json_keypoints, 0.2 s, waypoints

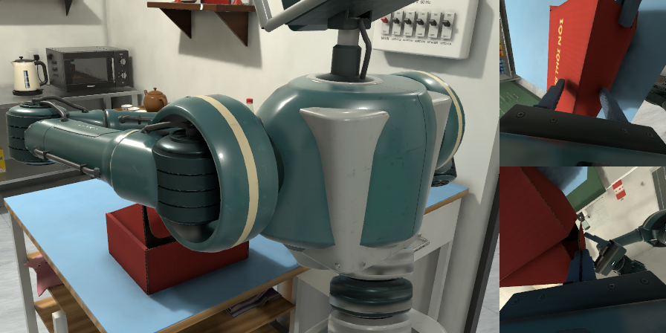R 368 -102 153, 4 100 0, -94 4 33, 2. L 390 14 177, 52 -2 -86, -86 4 -52, 66. Base. Camera -368 501 570, 72 -61 -33, -64 -77 3
{"right": {"points": [363.2, -221.7, 152.4, 378.1, -102.1, 148.9, 357.3, -101.4, 156.2]}, "left": {"points": [328.1, 15.8, 280.0, 353.3, 15.6, 155.1, 426.7, 12.0, 199.3]}, "base": [0.0, 0.0, 0.000]}

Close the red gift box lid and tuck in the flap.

{"right": {"points": [363.2, -221.7, 152.5, 377.1, -102.1, 149.4, 358.2, -101.4, 155.9]}, "left": {"points": [329.1, 15.7, 277.0, 354.8, 15.4, 152.2, 428.0, 11.8, 196.8]}}
